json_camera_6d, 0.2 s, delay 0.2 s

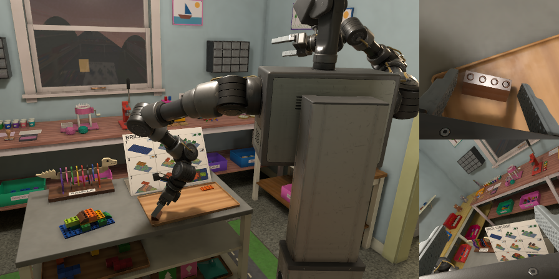R 294 -383 1315, -83 -3 56, 55 20 81, 110. L -219 289 1322, -56 76 32, 10 -32 94, 77. Base. Camera 738, 2 -95 -31
{"right": {"position": [0.294, -0.383, 1.315], "rotation": [0.138, -0.980, 0.145, 0.546, 0.197, 0.814], "gripper": 0.110}, "left": {"position": [-0.219, 0.289, 1.322], "rotation": [-0.820, -0.564, -0.100, 0.102, -0.316, 0.943], "gripper": 0.077}, "base": [0.000, 0.000, 0.000]}

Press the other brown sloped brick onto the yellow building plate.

{"right": {"position": [0.294, -0.383, 1.315], "rotation": [0.138, -0.980, 0.145, 0.546, 0.198, 0.814], "gripper": 0.110}, "left": {"position": [-0.219, 0.306, 1.328], "rotation": [-0.820, -0.563, -0.100, 0.102, -0.316, 0.943], "gripper": 0.077}, "base": [0.000, 0.000, 0.000]}
